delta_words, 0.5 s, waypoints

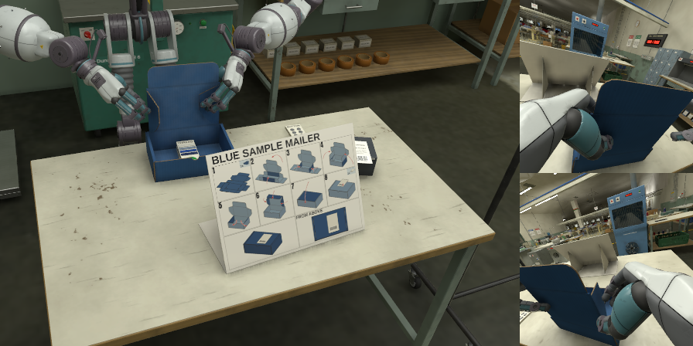R -283 845 1332, 68 70 24, 35 -2 -94, 30, tips 22 33 153, 29 84 155, 6 83 154. L -99 855 1400, -67 69 -26, -35 2 94, 4, tips 22 -48 151, 30 -73 154, 6 -72 153. Base. Camera 1019, 5 62 78, 100 -8 0

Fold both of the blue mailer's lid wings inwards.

R left 42 up 106 away 5 tipnear 25 cw 5 tipleft 1 close 11t500507501i500500500m500490500 L left 1 tipaway 0 close 4t503482493i499513495m500505498
